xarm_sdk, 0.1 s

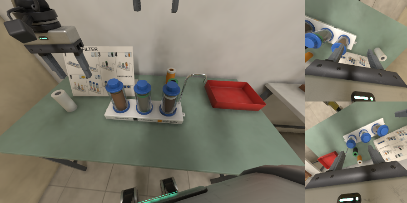R 401 -83 469, 0 0 -100, 45 89 0, 70. L 444 166 309, -1 0 -100, 14 99 0, 70. Base. Head -12 48. Camera 117 -17 490, 66 -14 -74, -21 -98 0
right.set_servo_cartesian([400.9, -83.2, 469.4, -179.9, 0.1, 153.3])
right.set_gripper_position(541)
left.set_servo_cartesian([444.0, 165.6, 309.3, 179.8, -0.3, 171.8])
left.set_gripper_position(541)
base.move(0.0, 0.0, 0.0)
head.move(-12.0, 47.9)

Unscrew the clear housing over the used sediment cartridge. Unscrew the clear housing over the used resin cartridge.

right.set_servo_cartesian([403.3, -90.8, 453.4, -179.9, 0.1, 131.3])
left.set_servo_cartesian([480.4, 121.0, 292.3, 179.8, 0.2, 173.8])
base.move(-0.3, 0.0, 0.0)
